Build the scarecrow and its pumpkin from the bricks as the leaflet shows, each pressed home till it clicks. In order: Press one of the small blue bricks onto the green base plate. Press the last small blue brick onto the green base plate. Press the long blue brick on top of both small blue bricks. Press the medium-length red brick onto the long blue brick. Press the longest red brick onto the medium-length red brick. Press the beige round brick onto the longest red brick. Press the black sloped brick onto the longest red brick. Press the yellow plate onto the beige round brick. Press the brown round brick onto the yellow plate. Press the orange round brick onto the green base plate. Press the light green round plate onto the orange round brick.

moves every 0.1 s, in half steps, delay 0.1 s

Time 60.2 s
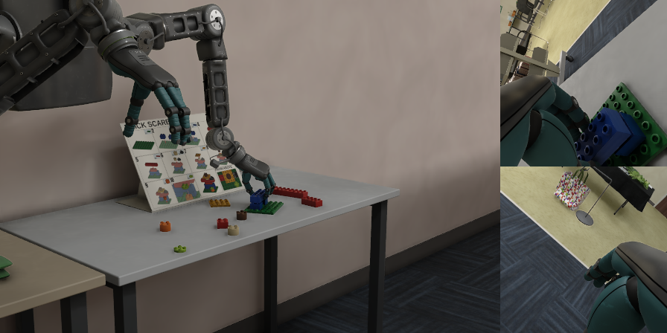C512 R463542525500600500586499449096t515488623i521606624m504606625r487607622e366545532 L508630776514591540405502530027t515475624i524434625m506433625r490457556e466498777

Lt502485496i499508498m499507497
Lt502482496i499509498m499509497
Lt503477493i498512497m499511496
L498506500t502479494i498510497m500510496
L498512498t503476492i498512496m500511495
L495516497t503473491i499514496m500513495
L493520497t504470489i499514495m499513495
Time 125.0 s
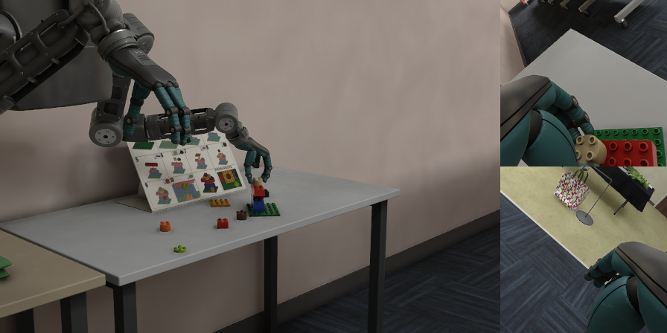C512 R463542525500600500586500449096t515488623i521606624m504606625r487607622e366545532 L505616768499600500420499441033t514478624i524431625m506431625r490457555e395573752

Li500495500m500494500r500503507
Lr500501506
hold
Lt500499500r500499503
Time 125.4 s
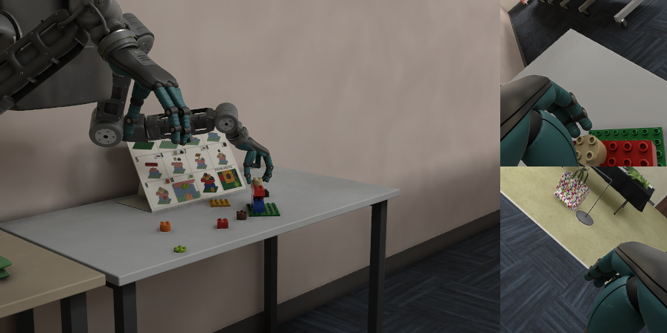C512 R463542525500600500586499449096t515488623i521606624m504606625r487607622e366545532 L506616768499600500420499441045t515483624i524424625m506423625r490461564e395573752

Lt500499500
hold
hold
L500484502
L501470506500498500500
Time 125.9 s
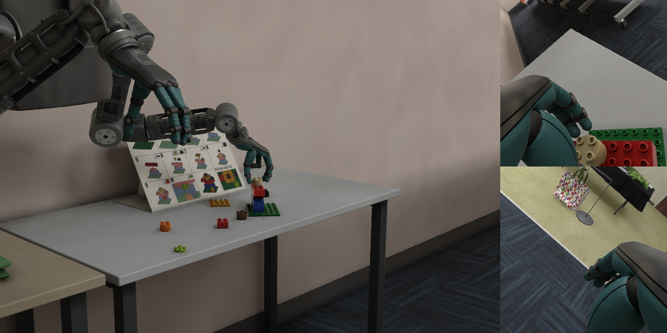C512 R463542525500600500586499449096t515488623i521606624m504606625r487607622e366545532 L505616768499600500420499441044t515483624i524424625m506423625r490460566e395573752

L504470526500486500500
L506480546500472500500
L508490556500466500500
L509498559500464500500
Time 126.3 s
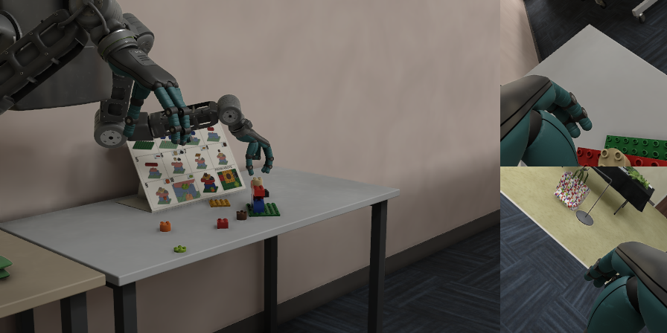C512 R463542525500600500586499449096t515488623i521606624m504606625r487607622e366545532 L507610775499600500429500430044t515483624i524424625m506423625r490460566e398574753

L508504562500464500500
L508506562502464502500e538508504
L509508559502464502500
L510506561502464500500
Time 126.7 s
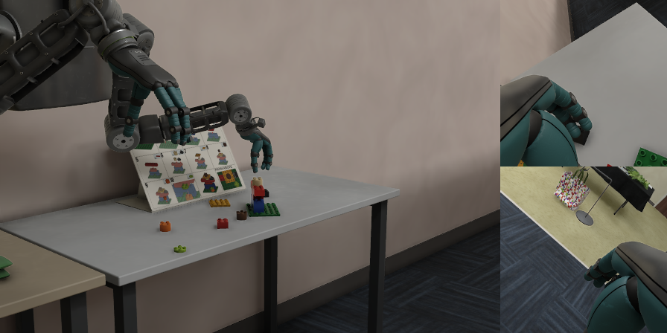C512 R463542525500600500586499449096t515488623i521606624m504606625r487607622e366545532 L508611788499600500450500413044t515483624i524424625m506423625r490460566e406576752

L509508559500466500500
L509510559500466500500
L509512559500464500500
L509516557502464502500
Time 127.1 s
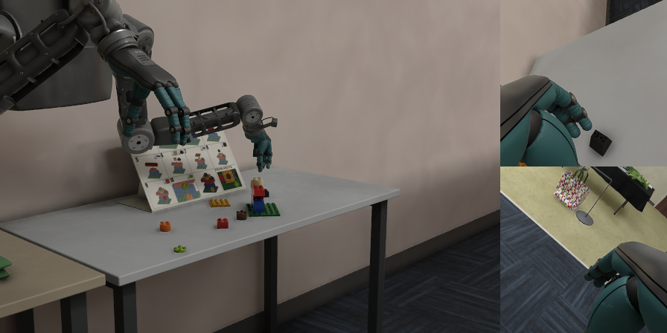C512 R463542525500600500586499449096t515488623i521606624m504606625r487607622e366545532 L510613802499600499475499403044t515483624i524424625m506423625r490460566e416578752

L508526554502466502500e547496508
L505536548500466500500e544496505
L504544538500464500500e546498496
L504548528502466500500
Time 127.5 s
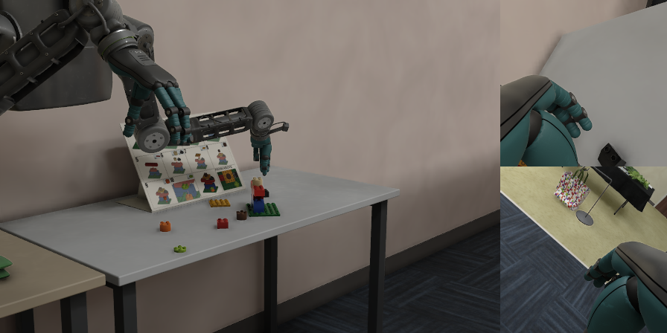C512 R463542525500600500586500449096t515488623i521606624m504606625r487607622e366545532 L512620813499600499502499400044t515483624i524424625m506423625r490460566e426577753

L503544516502472500500
L501536506500480500500
L500520502500488500500
hold
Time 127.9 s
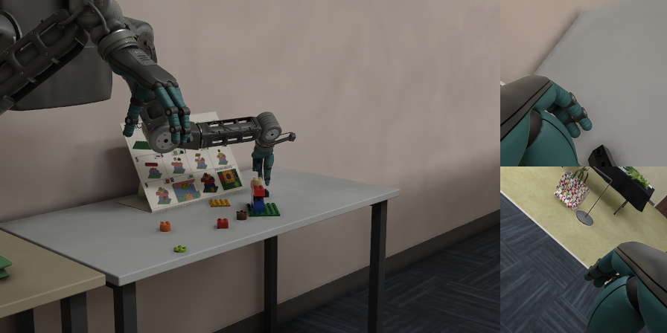C512 R463542525500600500586499449096t515488623i521606624m504606625r487607622e366545532 L512629816499600499521499402044t515483624i524424625m506423625r490460566e435577751

hold
hold
L497516497
L497532495502500500500
L497538497
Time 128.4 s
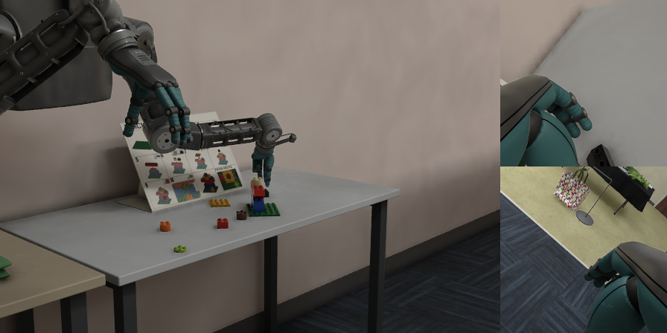C512 R463542525500600500586499449096t515488623i521606624m504606625r487607622e366545532 L512630815499600499521500402044t515483624i524424625m506423625r490460566e435578751

L500534498t500495500i500505500m500505500
L500524500
L500514500i500505500m500505500
Lt500496500i500506500m500505500
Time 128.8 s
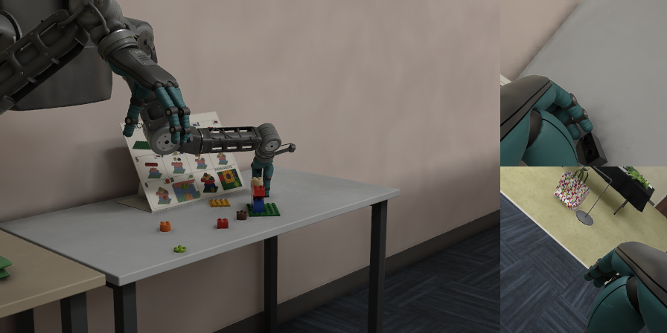C512 R463542525500600500586499449096t515488623i521606624m504606625r487607622e366545532 L512637815499600500522500402037t515479624i524427625m506427625r490460566e436578749

Li500505500m500505500
Lt500497500i500506500m500505500
Lt500501500i500506500m500505500
Lt500496499i499502499m500501499
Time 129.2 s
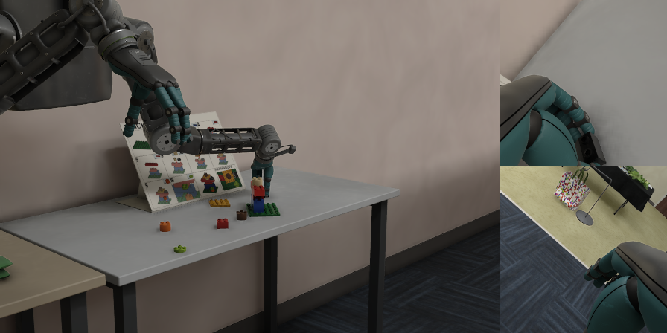C512 R463542525500600500586499449096t515488623i521606624m504606625r487607622e366545532 L512638815499600500521500402030t515477624i524433626m506432625r490460566e436578749

Lt501487497i499505498m500504498r500500498
L500498500500502500500t502477494i498507497m500507497r500500497
L502486500500504500500t502476494i498510497m500509497
L503474497500508500500t502478494i498512497m500510497r500500497
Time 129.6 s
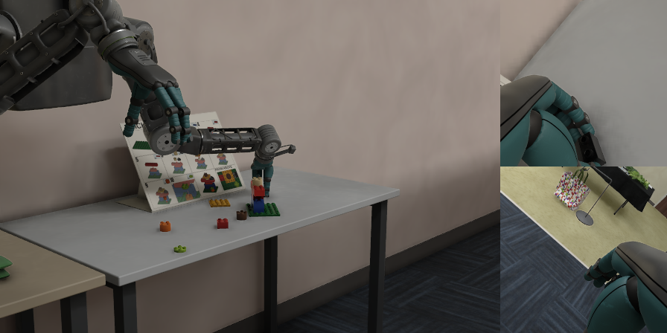C512 R463542525500600500586499449096t515488623i521606624m504606625r487607622e366545532 L512638815499600500521500402027t515475624i524434625m506433625r490460564e436578749

L505470495500520500500m499511496r500500497
L506472492500532500500
L508472490500538500500r500500497e463494518
L510472490500538500500e464492520
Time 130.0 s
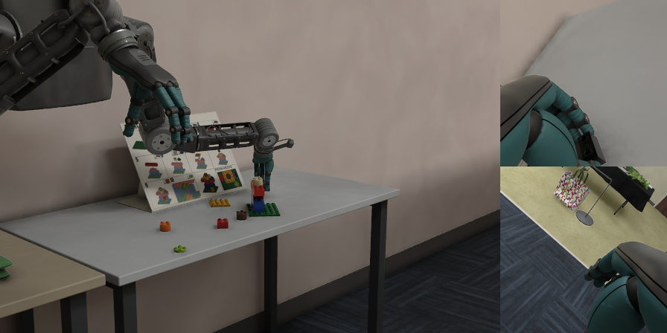C512 R463542525500600500586499449096t515488623i521606624m504606625r487607622e366545532 L513632814499600501506501400026t515475624i523434626m506433625r490460561e431578750

L512470491500536500500e469492519
L512472491500536500500m500510496r500499498e471490517
L510472490500538500500
L510474490500538500500
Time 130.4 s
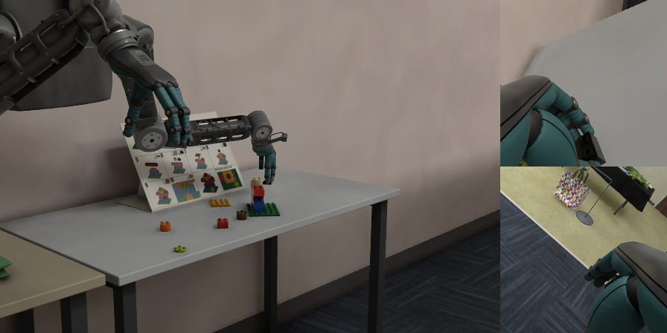C512 R463542525500600500586500449096t515488623i521606624m504606625r487607622e366545532 L515625812499600501478501402026t515475624i523434626m506433625r490459558e424576755

L510474492500536498500r500499498
L512472491500536498500
L512472489500536500500
L510472490500536500500
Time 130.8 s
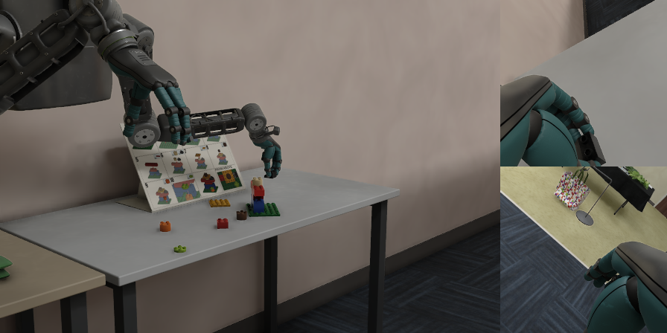C512 R463542525500600500586500449096t515488623i521606624m504606625r487607622e366545532 L518619810500600501452501412026t515475624i523434626m506433625r490458556e419573759

L510472492500536500500
L510474492500536500500
L512474489500538500500
L512474489498536500500
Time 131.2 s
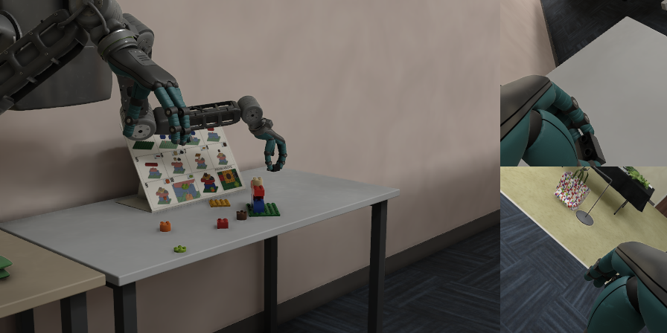C512 R463542525500600500586500449096t515488623i521606624m504606625r487607622e366545532 L520613808500600502430501429026t515475624i523434626m506433625r490458556e416569764

L512478489498534500500e492474526
L510484492500528498500e495476524
L505492495500516498500t501479494r500499500e496488511
hold
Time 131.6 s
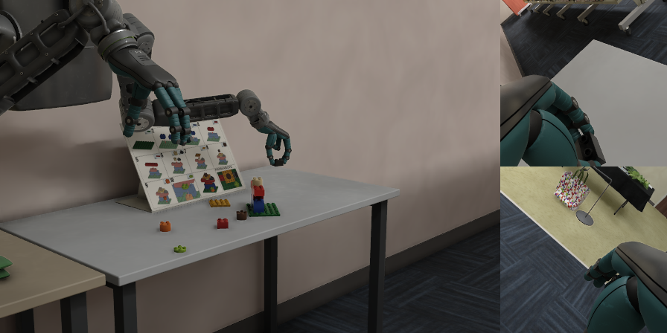C512 R463542525500600500586500449096t515488623i521606624m504606625r487607622e366545532 L523609805500600501414501449026t515475624i523434626m506433625r490458556e414564769

L500500500
L500500500500500500500
B500499500
B498491500
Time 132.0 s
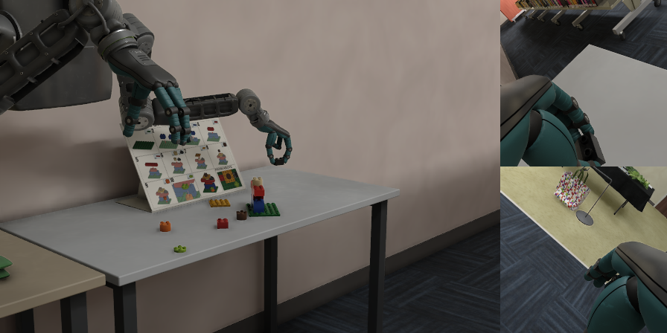C512 R463542525500600500586500449096t515488623i521606624m504606625r487607622e366545532 L523608805501600501413501451026t515475624i523434626m506433625r490457556e414563769

B495477500
B492462500
B489452499
B488449499
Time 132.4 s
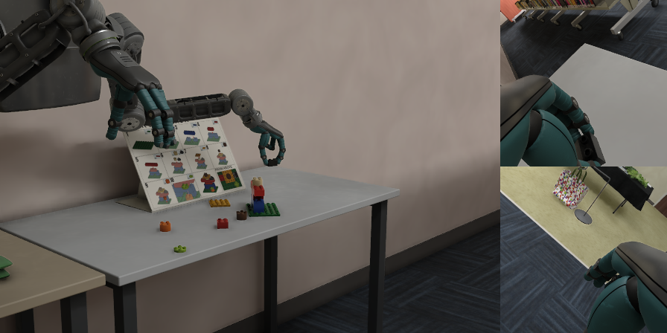C512 R455542517500600500586499449096t515488623i521606624m504606625r487607622e360545525 L515608796501600501413501451026t515475624i523434626m506433625r490457556e408563763

B489452499
B491462500
B495476500
hold
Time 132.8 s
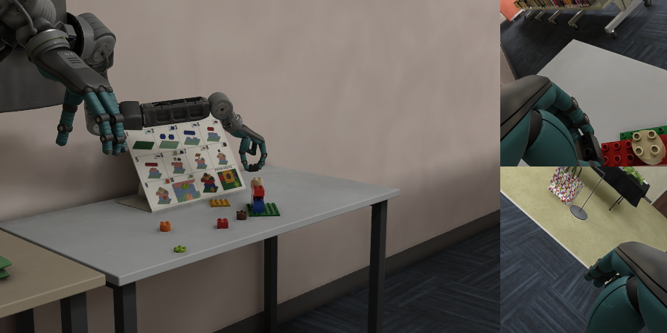C512 R440542502500600500586500449096t515488623i521606624m504606625r487607622e345545510 L501609781501600501413501451026t515475624i523434625m506433625r490457556e393564748

hold
hold
hold
hold
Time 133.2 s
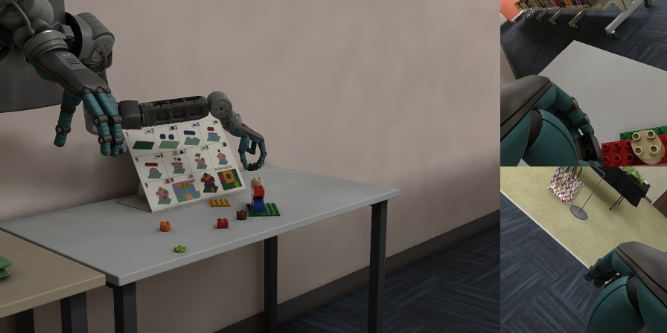C512 R440542502500600500586500449096t515488623i521606624m504606625r487607622e344545508 L501608782501600501413501451026t515475624i523434626m506433625r490457556e392563746

hold
hold
hold
hold
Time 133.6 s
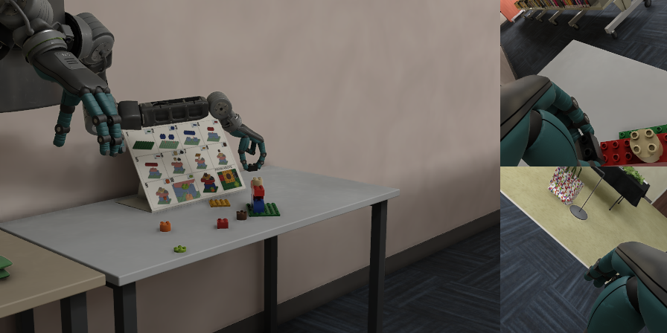C512 R440542502500600500586500449096t515488623i521606624m504606625r487607622e344545508 L501608781501600501413501451026t515475624i523434626m506433625r490457556e392563746

L505506497500510500500
L509512494500520500500
L511514493500528500500
L511514493500534500500
